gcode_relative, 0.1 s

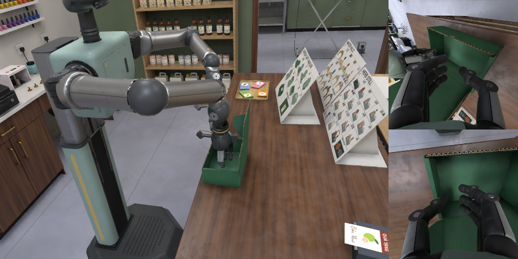R 547 -81 98, 3 11 -99, 3 99 11, 24, tips 0 -21 145, 23 20 147, 0 20 147, -23 19 147. L 506 68 136, 19 -66 -73, 1 74 -67, 22, tips 0 21 145, 23 -19 146, 0 -20 147, -23 -19 146. Base. Camera 707 -989 819, -24 82 -53, 97 23 -8

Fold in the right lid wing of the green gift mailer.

T1 G91 G1 X-1.0 Y-14.3 Z3.6 A3.3 B-1.2 C-0.8 S22.0
T2 G91 G1 X1.5 Y-3.1 Z-2.8 A3.3 B1.2 C-0.8 S22.8
